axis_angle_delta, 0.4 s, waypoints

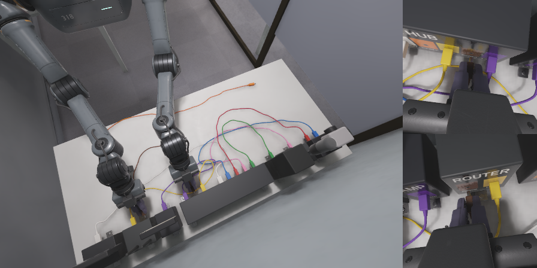R 771 -58 58, 64 5 -77, 8 -100 0, 11. L 756 142 59, 62 5 -79, 8 -100 0, 11. Base. Camera 812 149 794, -31 13 -94, 35 94 2

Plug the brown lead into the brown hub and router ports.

right position: 0.2 0.0 -0.1; gripper: 0.0
left position: 0.2 0.1 0.0; rotation: -0.31 -0.75 -0.58 0.9; gripper: 0.0
base: 0.0 0.0 0.0
